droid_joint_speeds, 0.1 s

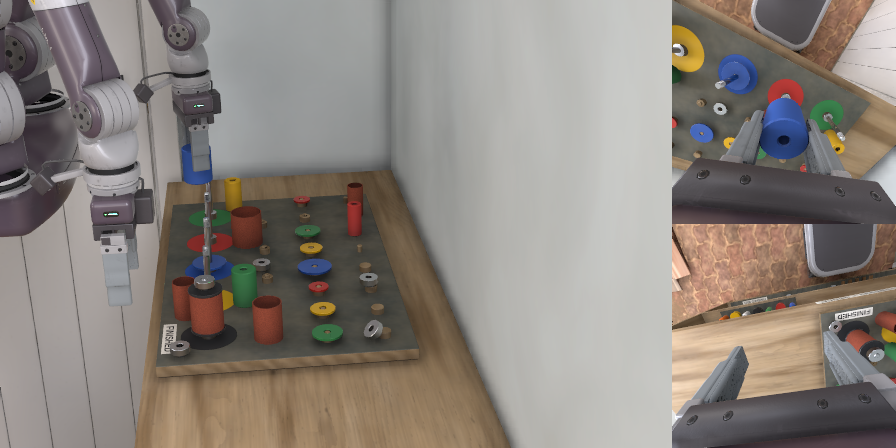R joints 46 7 25 120 0 29 -46, 261 -400 205, 0 0 -100, 0 100 0, 94. L joints -18 8 29 118 -2 26 35, 341 101 186, 0 1 -100, -26 96 1, 49. Torso joints 801. Base. Camera 428 -1650 798, 8 92 -39, 100 -10 -2

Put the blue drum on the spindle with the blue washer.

[0.00, 0.00, 0.00, 0.00, 0.00, 0.00, -0.01, 0.00, -0.60, 0.32, -0.09, -0.39, 0.00, 0.16, 0.60, 0.54, 0.000, 0.000, 0.000, 0.00]
